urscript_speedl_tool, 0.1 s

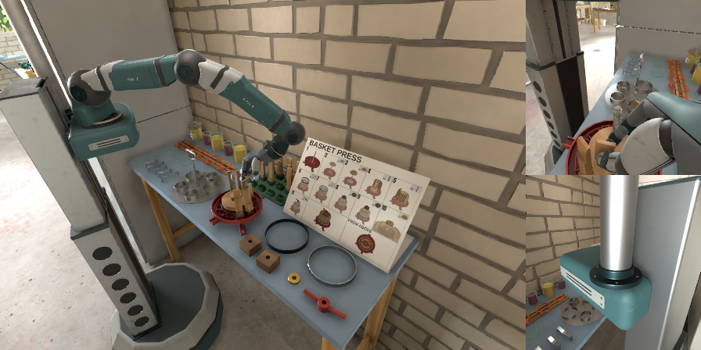R -96 534 770, -39 80 -45, -67 8 74, 0, tips 15 38 124, 17 56 125, 7 45 63. Base. Camera 1535, -4 55 84, 100 7 0

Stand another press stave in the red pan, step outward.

speedl(in_tool([-0.013, 0.022, -0.003, 0.01, 0.16, 0.16]), a=5)
rq_move(255)
set_thumb([0.000, 0.000, 0.000])
set_index([0.000, 0.000, 0.000])
set_middle([0.000, 0.000, 0.000])
set_base([0.000, 0.000, 0.00])
